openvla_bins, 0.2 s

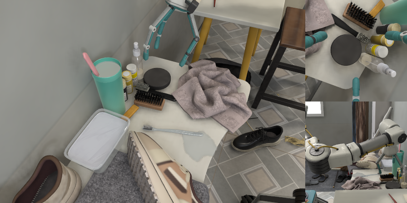R 28 -141 744, -30 80 52, -92 -40 8, 117, tips 0 -65 199, 56 32 199, -56 32 199. Camera 599, -2 -64 -76

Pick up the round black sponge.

118 142 142 128 128 128 171 128 128 128 128 128 128 128 128 128
